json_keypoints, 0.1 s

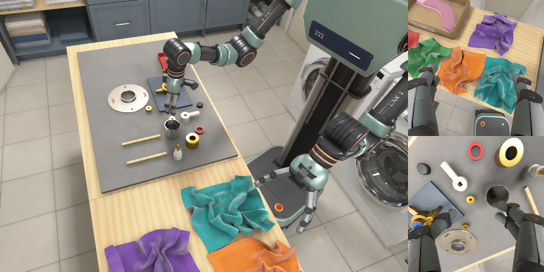R 548 -312 131, 4 -3 -100, 77 63 2, 68, tips 0 -43 145, 12 43 147, -12 42 147. L 603 239 269, 58 0 -82, 0 -100 0, 126, tips 0 75 145, 12 -74 147, -12 -74 147. Base. Camera 994 346 933, -43 -46 -78, -78 62 7
{"right": {"points": [542.6, -309.4, 251.2, 513.5, -340.5, 130.6, 581.9, -284.4, 132.1], "thumb": [0.0, -43.0, 145.3], "index": [11.5, 42.7, 146.6], "middle": [-11.5, 42.4, 146.6]}, "left": {"points": [533.8, 238.7, 367.1, 603.3, 166.0, 269.1, 603.2, 312.1, 269.4], "thumb": [0.0, 75.1, 145.4], "index": [11.5, -74.1, 146.5], "middle": [-11.5, -74.1, 146.5]}, "base": [0.0, 0.0, 0.000]}

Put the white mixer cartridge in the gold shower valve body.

{"right": {"points": [575.5, -251.4, 250.1, 551.6, -288.1, 129.9, 607.5, -219.3, 130.5], "thumb": [0.0, -43.2, 145.3], "index": [11.5, 43.1, 146.4], "middle": [-11.5, 42.9, 147.0]}, "left": {"points": [533.7, 239.1, 366.8, 603.2, 166.3, 268.8, 603.1, 312.4, 269.1]}, "base": [0.0, -0.1, 0.000]}
